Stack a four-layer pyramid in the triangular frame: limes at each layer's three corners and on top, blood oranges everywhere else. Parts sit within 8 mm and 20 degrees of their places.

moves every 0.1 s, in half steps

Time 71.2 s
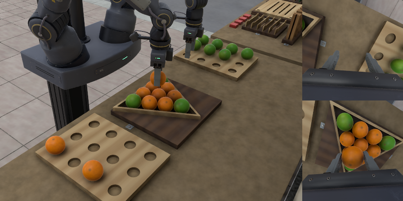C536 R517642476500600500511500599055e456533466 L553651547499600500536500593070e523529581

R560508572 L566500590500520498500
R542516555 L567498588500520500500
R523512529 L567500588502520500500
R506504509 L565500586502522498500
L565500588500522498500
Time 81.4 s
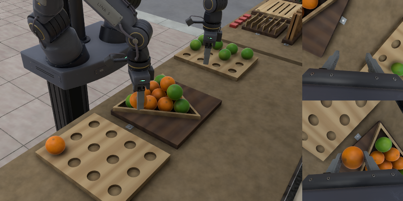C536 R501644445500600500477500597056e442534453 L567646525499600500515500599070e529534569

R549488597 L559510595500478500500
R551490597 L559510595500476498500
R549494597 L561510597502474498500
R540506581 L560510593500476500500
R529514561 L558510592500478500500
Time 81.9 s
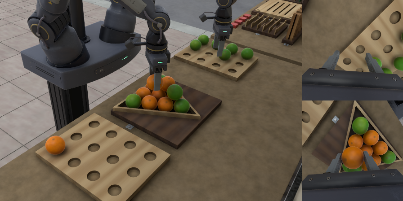C536 R513643469500600500476500597056e453534461 L583649550500600500494500600070e533537578

R516512532 L558510592500476500500
L558512592500476498500
L547516576500484498500
L537518560502490500500
L520510532
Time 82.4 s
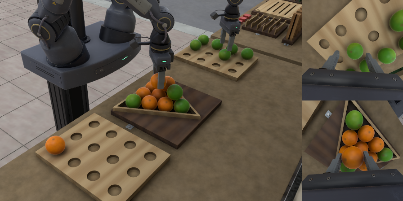C536 R516645473500600500477500597056e457535463 L596653570499600500477500597070e539542585

L508502514500498498500
hold
hold
hold
hold
L494498497
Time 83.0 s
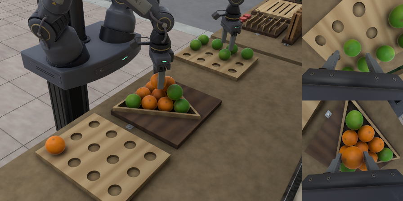C536 R516645473500600500476500597056e456535463 L597653572500600500477500597070e540543585

R496500497 L495498495
hold
hold
L496498499
hold
R496504501
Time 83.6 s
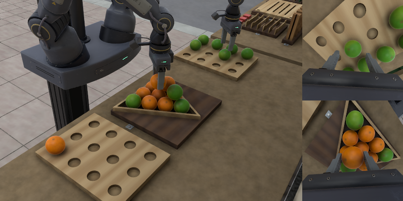C536 R516645472500600500476500597056e456535463 L597653571500600500477500597070e539543585

R496524501
R498538500
R498540500
R500530502
R500518502
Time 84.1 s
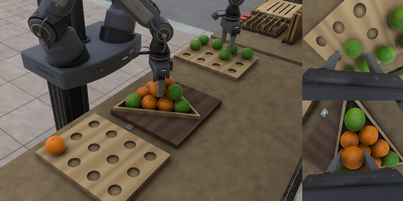C536 R516654473500600500476500597056e461539462 L597653571500600500477500597070e539543585

R500508500500500500514
R500502500
R498500500
hold
hold
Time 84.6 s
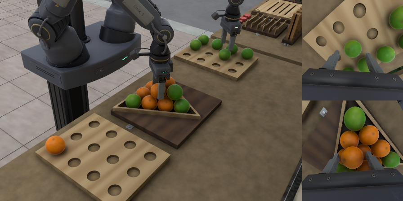C536 R516654473500600500476500597070e462539462 L597653572500600500477500597070e539543585

hold
R498486500
R496458499
R485436491500502500500
R459436470500510500500
R432452448500520500500
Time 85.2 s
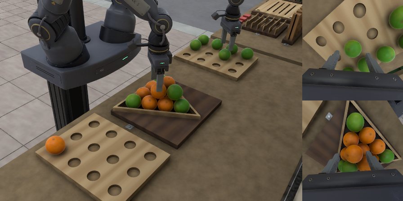C536 R513644470500600500479500598070e454534462 L597653572500600500477500597070e539543585

R413476435500524500500
R409496432500524500500
R408508428500524500500
R410512430500526500500
R408514429500526500500
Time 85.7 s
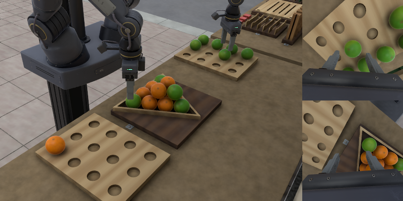C536 R490643453500600500501500600070e435529459 L597653571500600500477500597070e540543585

R408514429500524500500
R408514428500524500500
R408514429500524502500
R408514429500526502500
R409514432500524500500
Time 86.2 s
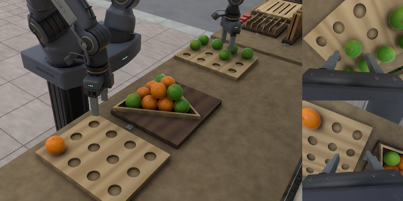C536 R467647435500600501523500597070e423528458 L597653571500600500477500597070e540543585

R408514428498526500500
R408516429498524500500
R411516430500524502500
R417518435500522502500
R429520446500516500500
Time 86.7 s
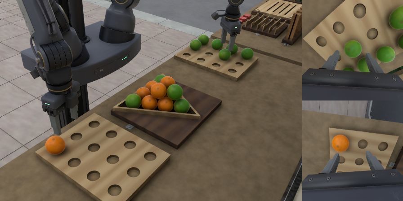C536 R445651416500600500543500590070e416530454 L597653571500600500477500597070e540543585

R446518461500510500500
R471510480
hold
R500500502498500500500
hold
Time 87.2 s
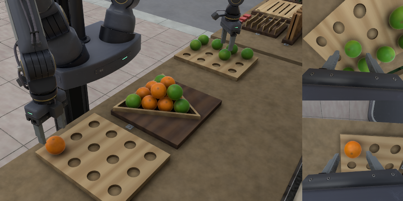C536 R438654411500600500547500588070e415532451 L597653571500600500477500597070e540543585

hold
R500524500
R500550500
R500560502
R500548502
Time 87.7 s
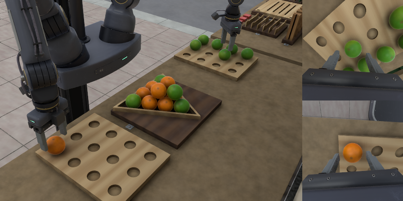C536 R438662411500600500547500588070e418536446 L597653571500600500477500597070e540543585

R500532502
R498518502
hold
hold
R500498500
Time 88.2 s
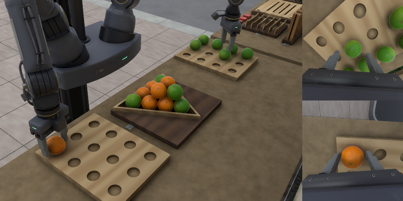C536 R438666411500600500547500588070e419538443 L597653571500600500477500597070e540543585

R500498500500500500483
hold
hold
hold
hold
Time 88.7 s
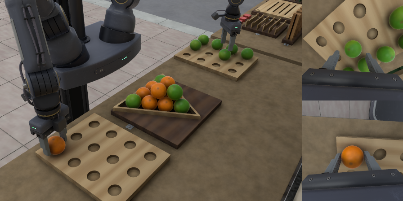C536 R438666411500600500547500588057e420538443 L597653571500600500477500597070e540543585

hold
hold
hold
R501482504
R505452507
R520430524
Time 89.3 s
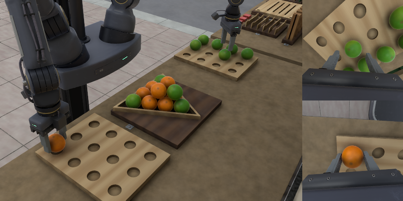C536 R439662412500600500547500588055e418536446 L597653571500600500477500597070e540543585

R544428549
R562442569
R574460579
R578474584
R579482588
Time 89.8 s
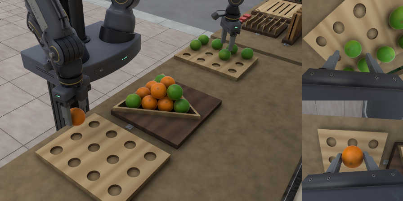C536 R454649428500600500547500588056e419527458 L597653571500600500477500597070e540543585

R581484589
R581486589
R580486584
R581486589
R579486586e547502511
